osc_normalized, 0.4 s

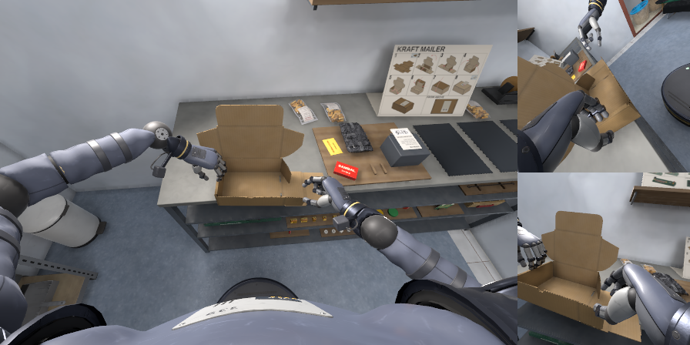R 406 -169 949, 35 55 -76, 92 -7 38, 16, tips 14 25 124, 15 69 126, 7 43 74, -10 40 66, -21 39 59. L 500 130 917, 2 -4 -100, 6 100 -3, 26, tips 15 -26 124, 21 -67 125, 4 -67 124, -12 -68 121, -27 -70 109. Base. Head -4 56. Camera 115 -5 1500, 56 -3 -83, -6 -100 0

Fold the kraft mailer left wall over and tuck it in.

[0.000, 0.000, 0.000, 0.000, 0.000, 0.000, 0.66, 0.000, 0.000, 0.000, 0.000, 0.000, 0.000, 0.000, 0.000, 0.000, 0.000, 0.000, 0.000, 0.000, 0.000, 0.000, 0.005, -0.009, 0.142, 0.000, 0.000, 0.000, 0.23, 0.000, 0.000, 0.000, -0.002, 0.029, -0.008, 0.000, 0.000, 0.000, 0.000, 0.000, 0.000, 0.000, 0.000, 0.000, 0.000, 0.000, 0.000, 0.000, 0.000]
